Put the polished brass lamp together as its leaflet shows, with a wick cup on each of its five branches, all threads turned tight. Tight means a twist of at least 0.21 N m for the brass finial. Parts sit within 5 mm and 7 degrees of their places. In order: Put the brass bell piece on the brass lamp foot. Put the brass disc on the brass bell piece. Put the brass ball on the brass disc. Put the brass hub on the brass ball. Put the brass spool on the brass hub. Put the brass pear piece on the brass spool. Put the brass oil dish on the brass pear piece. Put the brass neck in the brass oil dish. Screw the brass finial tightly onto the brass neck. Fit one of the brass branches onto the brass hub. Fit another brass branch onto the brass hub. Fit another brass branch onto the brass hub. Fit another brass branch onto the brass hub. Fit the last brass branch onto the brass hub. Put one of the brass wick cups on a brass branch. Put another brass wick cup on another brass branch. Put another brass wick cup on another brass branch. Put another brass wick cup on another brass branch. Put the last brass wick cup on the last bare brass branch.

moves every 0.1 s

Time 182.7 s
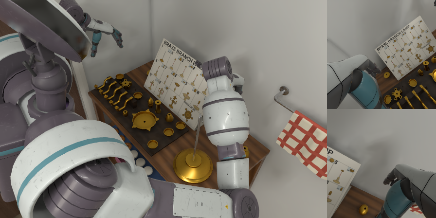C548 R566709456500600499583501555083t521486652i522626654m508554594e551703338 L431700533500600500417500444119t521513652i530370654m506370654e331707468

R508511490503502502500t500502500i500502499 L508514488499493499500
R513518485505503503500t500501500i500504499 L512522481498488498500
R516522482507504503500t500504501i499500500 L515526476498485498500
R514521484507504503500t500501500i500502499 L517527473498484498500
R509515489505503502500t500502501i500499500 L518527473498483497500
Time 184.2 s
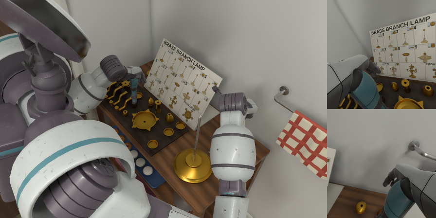C548 R578728443491598520590499544067t522497653i521616654m508554593e543715314 L472733498516599497479501402119t521514652i530370654m506370654e366741438

R505511494504502502500t500505500i500495500 L544493519500494499500
R506508495504502501500t500504500 L541491522500495499500
R505509494503502501500t500505500i500495500 L534495517500497499500
R505510494503502501500t500505500 L526500509
R506509494503502501500t500504500i500495500 L516502503
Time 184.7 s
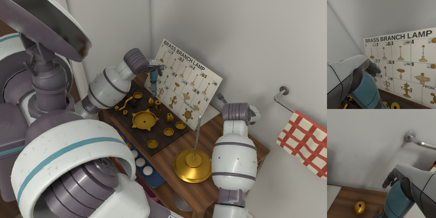C548 R581733441489596526591499540056t522505653i522609655m508554593e540717308 L492731506517599498486500401119t521514652i530370654m506370654e390743447

R506508494504502501500t500504500
R505509494504503501500t500504500i500495500
R505509494503503501500t500504500
R506509495503502501500t500504500i500495500
R507509495503502501500t500504500 L500501500500499500500
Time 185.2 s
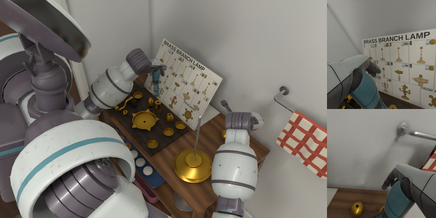C548 R584738438488594532593499536047t522511653i522602655m508554593e537720303 L493731507517598498486501401119t521514652i530370654m506370654e391743448

R506510495504502501500t500504500i500495500
R505510495504502501500t500504500
R505509495503502501500t500504500i500495500
R506509495503502501500t500505500
R506510494503502501500i500495500
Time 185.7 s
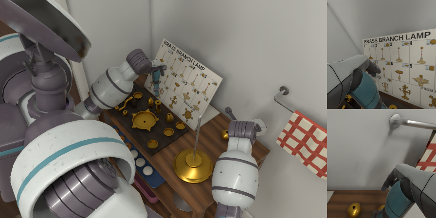C548 R587742436488592538594499533037t522517653i522595655m508554593e533722299 L493731507517598498487501401119t521514652i530370654m506370654e391743447

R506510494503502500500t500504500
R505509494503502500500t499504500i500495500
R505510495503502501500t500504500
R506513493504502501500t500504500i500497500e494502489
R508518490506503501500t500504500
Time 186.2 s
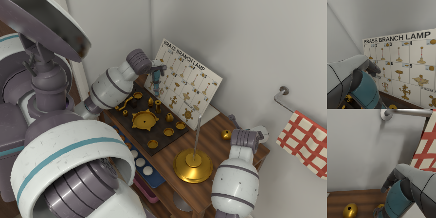C548 R590748433488589544596499530028t521523653i522590655m508554593e530723295 L493731507517598498487501401119t521514652i530370654m506370654e391743447

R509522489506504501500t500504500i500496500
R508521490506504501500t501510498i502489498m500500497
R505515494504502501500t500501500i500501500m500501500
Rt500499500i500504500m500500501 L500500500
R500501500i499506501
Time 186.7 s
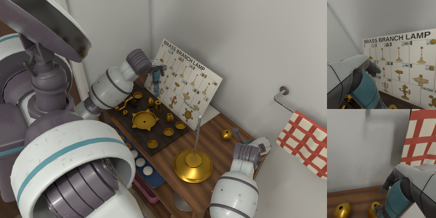C548 R593756429488585551597498525022t522528653i523587654m509555592e525726291 L493731507517598498487501401119t521514652i530370654m506370654e392743447

hold
hold
R500498500
R500493498
R498488496
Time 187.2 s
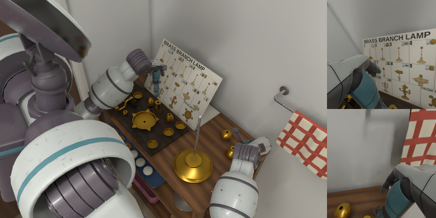C548 R593755429488585551597498525024t522527653i522589655m509554593e525726290 L493732507517598498487501401119t521514652i530370654m506370654e392743447

R488492496
R478501499
R479508502
R487510504500501500500
R494507504
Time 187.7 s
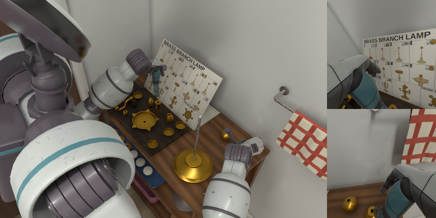C548 R585756428489585551597498524024t522527653i522589655m509554593e521728289 L493731507517598498487501401119t521514652i530370654m506370654e392743447

R498504501
hold
hold
R500495498e505496496
R499490497e505495494
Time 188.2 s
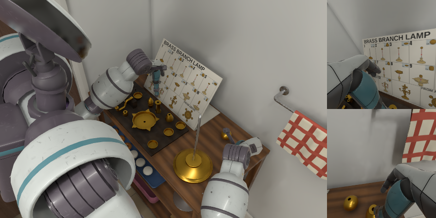C548 R585756428489585551597498524024t522527653i522589655m509554593e521728288 L493732507517598498487501401119t521514652i530370654m506370654e392743447

R494492497
R487500499
R487506502
R493509504
R498506503
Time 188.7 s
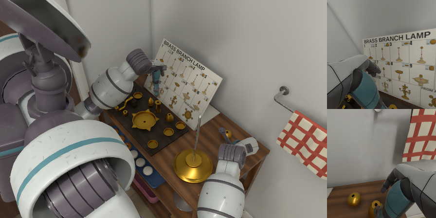C548 R580756428489585551597498524024t522527653i522589655m509554593e519729288 L493731507517598498487501401119t521514652i530370654m506370654e391743447

R499503501
hold
hold
R500506502
R499513505
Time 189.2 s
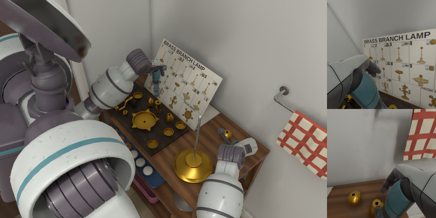C548 R580758429489585551597498524024t522527653i522589655m509554593e518730288 L493731507517598498487501401119t521514652i530370654m506370654e392743447

R498517507500499500500
R499516507
R499514506
R499512504
R499507502
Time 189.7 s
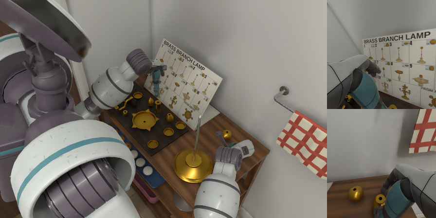C548 R579766432488585551597498525024t522527653i522589655m509554593e516732291 L493731507517598498487501401119t521514652i530370654m506370654e392743447

hold
R500500500
hold
Rt500501500i500498500
Rt500505500i500495500
hold
Ri501495500
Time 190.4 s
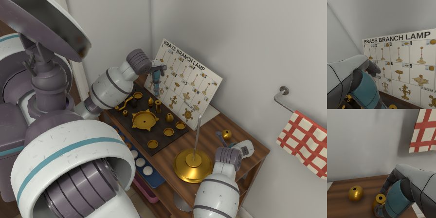C548 R579766432488585551597498525017t522532653i523585655m509554593e515732291 L493731507517598498487501401119t521514652i530370654m506370654e392743447

Rt500503500i501495500
Rt500503500i501495500
Rt500503500i500495500
Rt500503500i500495500
Rt500503500i499500500
Ri501495499
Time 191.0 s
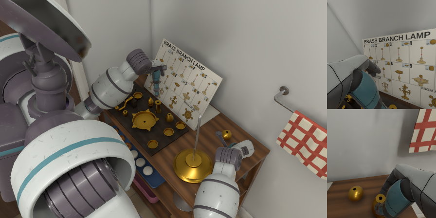C548 R579766432488585551597498525012t522535653i523580655m509554593e515732291 L493731507517598498487501401119t521514652i530370654m506370654e392743447

Rt500511497i502487496m500500497
Rt502519494i504478493m500499496
R500499500t502522493i504477492m500499496
R500493500t502522493i504477492m500500496
R500486500m500500496
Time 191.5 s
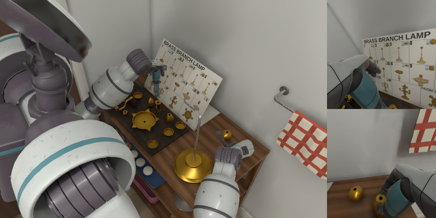C548 R579765432488585551597498525008t519537652i525577655m509554587e515732291 L493732507517598498487501401119t521514652i530370654m506370654e392743447

R500477500500498500500t504521494m500500496e511492496
R499471498500496500500t506521494m500500496e516488493
R497460497500494500500e521484490
R493453496500491500500m500500496e524480488
R491448494500488500500e528476486
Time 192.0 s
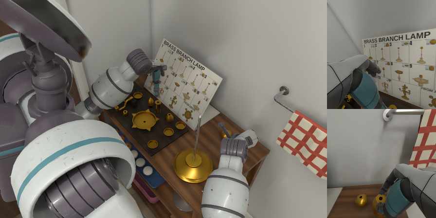C548 R577745431484585550594497535008t519537653i525577655m509554581e524726288 L494731507517598498487501401119t521514652i530370654m506370654e391743447

R489446493500487501500e529473485
R488447492500486501500t507522493m500501498e529472486
R489445492500485500500e529470487
R488447492500484501500e528469489
R488446492500483501500
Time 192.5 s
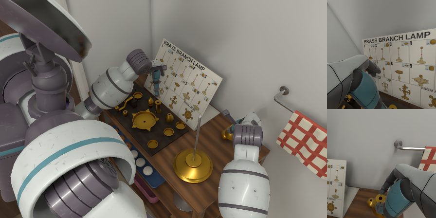C548 R570718427471585544581498558009t521537653i525577655m509555579e538711281 L493731507517598498487501401119t521514652i530370654m506370654e392743447

R486446492500482501500
R484447492500482501500
R480449493501481501500
R475451493500481501500
R470455493500481501500
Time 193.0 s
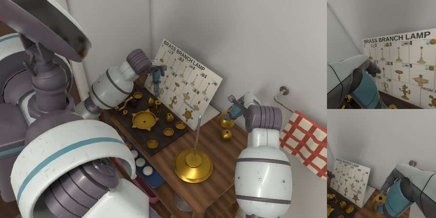C548 R559691422459585532558498581009t521537653i525577655m509555579e550697281 L493732507517598498487501401119t521514652i530370654m506370654e391743447

R466458494500481501500
R462464495500481501500
R459468495500483501500
R462476496500486501500
R468484497500488501500
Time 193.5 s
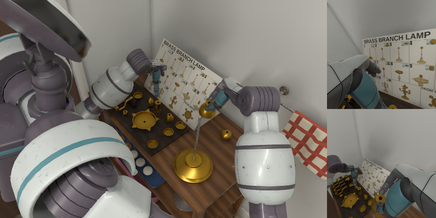C548 R539675419451585519532498595009t521537653i525577655m509555579e556691286 L493731507517598498487501401119t521514652i530370654m506370654e391743447

R479496498500492501500
R489503499500496501500t506522493m500501500
R496505499
hold
R500499500
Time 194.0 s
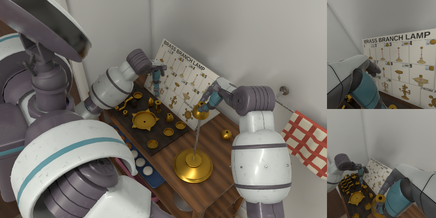C548 R534676418450585516527498596009t523537653i525577655m509556579e556692287 L493731507517598498487501401119t521514652i530370654m506370654e392743447

hold
hold
R500502501498500499500
R500504501497500498500
R500504501497500498500
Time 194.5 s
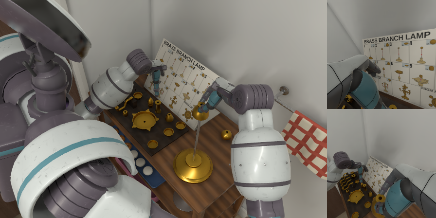C548 R534678418451586513527500596009t523537653i525577655m509556579e557691288 L493732507517598498487501401119t521514652i530370654m506370654e391743447

R500504501499500498500
R500505500
R500506499
R500505499
R500505500
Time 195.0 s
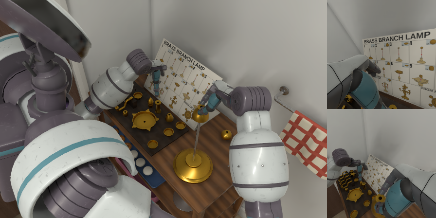C548 R534681418452587513527500596009t523537653i525577655m509556579e556692288 L493731507517598498487501401119t521514652i530370654m506370654e391743447

R500504500
hold
hold
R500499500
hold
R500504500
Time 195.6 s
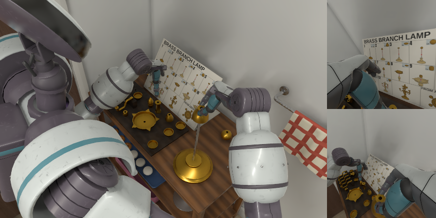C548 R534682419452587513527500596009t523537653i525577655m509556579e556693287 L493731507517598498487501401119t521514652i530370654m506370654e391743447

R500515500
R500529500
R500541500
R500548500
R500551500t505523493i502479493
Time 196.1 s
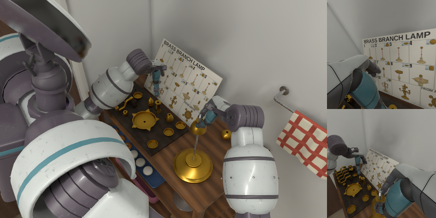C548 R534702419452587513527501596009t523537653i525577655m509556579e549699282 L493732507517598498487501401119t521514652i530370654m506370654e391743447

R500551500
R500551500
R500551500
R500552500
R500551501
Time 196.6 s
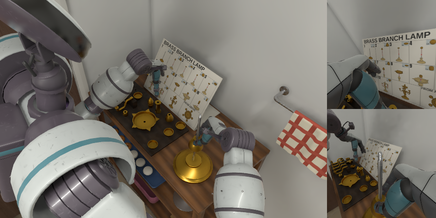C548 R534729418452587513527501596009t524537653i523577655m509556579e540707276 L493731507517598498487501401119t521514652i530370654m506370654e391743447

R500551501
R500547500
R500540500
R500531501
R499521500
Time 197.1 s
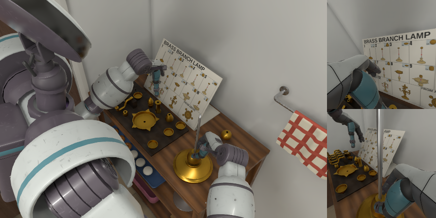C548 R534751418452587513526501596009t525537653i524577655m509556579e532714275 L493731507517598498487501401119t521514652i530370654m506370654e392743447

R500512501t502522493
R500505501
hold
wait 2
Li499500500m500504500
Li497500500m500529496
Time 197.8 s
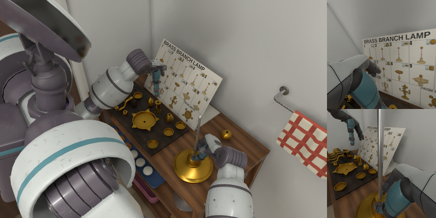C548 R534754418452587513527500596009t524537653i524577655m509556579e531715275 L493731507517598498487501401119t521514652i530370654m506371654e391743447

Li494500499m501562475
Li493500499m502562452
Lm502538449
Lm502514470
hold
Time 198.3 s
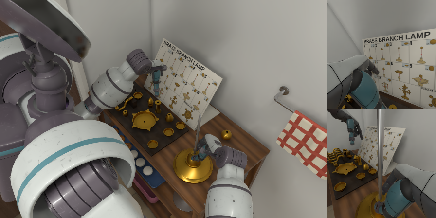C548 R534754418452587513527500596009t524537653i524577655m509556579e531715275 L493731507517598498487501401087t521514652i522371653m508443600e391743447

Lm500502493
hold
hold
Rt502522493
hold
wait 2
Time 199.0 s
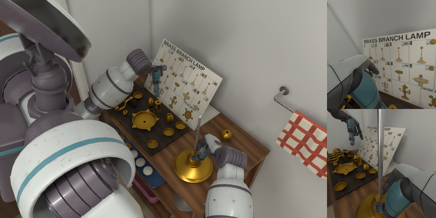C548 R534754418452587513527500596009t523537653i524577655m509556579e531715275 L493731507517598498487501401086t521514652i522371653m508445593e391743447

R500499500t501514496i502487496 L494498507500500499500
Rt500502500i500498500 L487496515500499499500t500498501i500502501
Rt500499500i500501500 L481498525500498499500t500499500i500501500
L478501530500497498500t500498501i500503501
Rt500500499 L479503530500497498500e483497505
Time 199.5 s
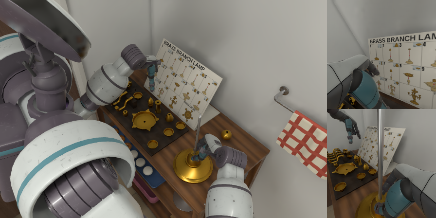C548 R534753418452587513527500596012t523535653i523579655m509556579e531714275 L486731516519598499490501401082t522513652i522375654m508445593e387742449

Rt501500500i500501500 L483504528500498498500t500496501i499500500e485496505
Rt501497500i500504500 L485505527500498498500e488497504
Rt500493500i499509499m500501504 L486505527501497498500t500497500i500501500e490497503
Rt499493500i499507500m500499508 L486507527501497498500t500497501i500502501
R501498500t498497500i499504500m500498509 L487506528501497498500t500491502i501509502m500500498
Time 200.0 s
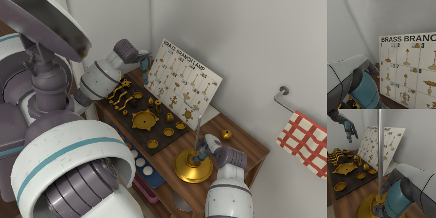C548 R534753418452587513527500596022t523529653i523586655m509556583e531715275 L478733531523597500494501400076t522508653i521377655m508445593e380740451

R503492500t499501500m500498509 L488508528500497498500t500497500i500503500m501500500
R507484498t499502500i500499500m500499505 L489508528500497498500t500497500i500502500
R511478496m500500503 L489507528501497498500t500488502i500508501m500500498
R515475495500501500500m500501502 L490508528501498498500t500501499i500493498m500500501
R521471491500503500500 L491509528501498498500t500502499i500491497
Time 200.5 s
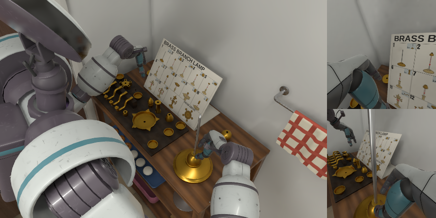C548 R538745417452587513527500596020t522529653i522587655m509554592e535711274 L472738546526596501499501400057t522497655i522393658m509445591e378739453

R528467486500505500500 L493510528501497498500t499504498i499490497m500500502
R532463484500505501500 L494510528501497498500t499499499i499498497
R533463484500506501500 L495510528501497499500t500496499i500501497e500496509
R533463484500506500500 L496511529501497499500t500496500
R533462485500506500500 L497512529501498498500t500495500
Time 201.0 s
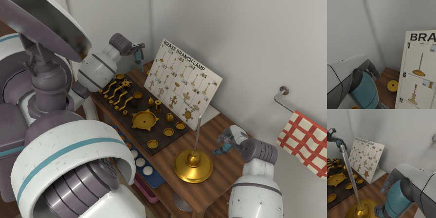C548 R555726409454587518537500593021t522529653i522587655m509554593e541701267 L469743561529596502503501400060t521498653i522389654m509445593e379737457

R533462484500507500500 L500513528501498498500t500495500i500503500
R533463484500507500500 L503514527501497498500t500495500i500506500
R533462484500506500500 L507516524t500495500i500507500
R533462484500507501500 L511519519501498499500t500495500i500505500
R532462485500507501500 L516523512501498499500t500496500
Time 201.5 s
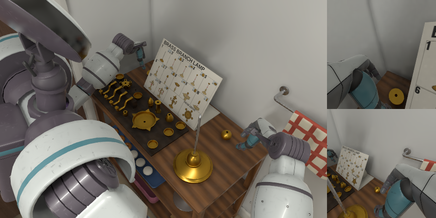C548 R573705401456587524549500587021t522529653i522587655m509554593e546690262 L471751575531595504507502400049t521490653i522395654m509445593e385736462

R532462484499506500500 L518527505501498498500t500494500i500508500m500500498
R532461484500506500500 L516527500501498498500t500499500i500501500m499500500
R531461484500506500500 L511523499501498499500m500500501
R531462484500506500500 L506515498t500501500m500500501
R531462484500506499500
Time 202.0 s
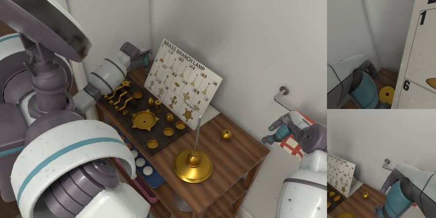C548 R590685393459586529558500581021t522529653i522587655m509554593e551680261 L477763576533594505510502401046t522487653i522397654m508445593e391738459

R531463484500506500500
R529465485500505500500
R523473488500504500500
R517481492
R509490496
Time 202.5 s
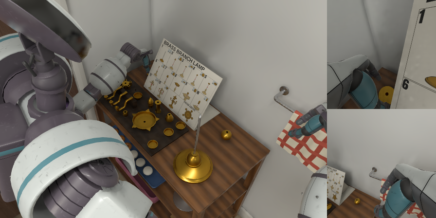C548 R604669387461586532565500576021t522529653i522587655m509554593e555673262 L477764576533594506510502401046t522487653i522397654m508445593e391738458

hold
hold
L501506500
L503513501
L504518501
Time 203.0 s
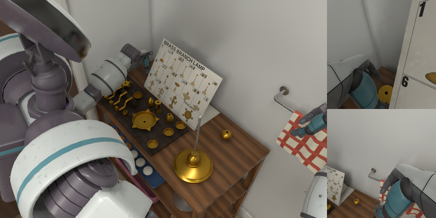C548 R604668386462586532565500576021t522529653i522587655m509554593e555672262 L478766576533594505510502401046t521487653i522397654m508445593e391739458

L504517501
L504515500
L503512500500500500500
L502507500
hold
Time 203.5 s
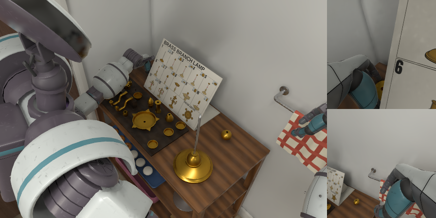C548 R604668386462587532565500576021t522530653i522587655m509554593e555672262 L480773576533594505510502401046t521487653i522397654m508445593e393739457

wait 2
Lt500496500i500504500
Lt500495500i500506500
Lt500495500
Lt500496500i500505500
Lt500496500i500504500
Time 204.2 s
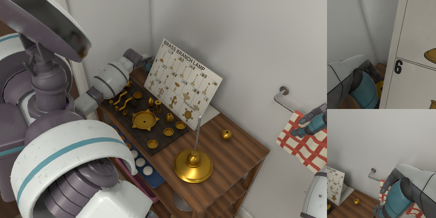C548 R604668386462586532565500576021t522530653i522587655m509554593e555672262 L480773576533594505510502401038t522482653i522403654m508445593e393739457

Lt500496500i500504500
Lt500496500i500504500
Lt500496500i500499500
Lt500501500
Lt500493499i501508499m500500498
Lt501484497i502518497m500501496
Lt502476495i503524495
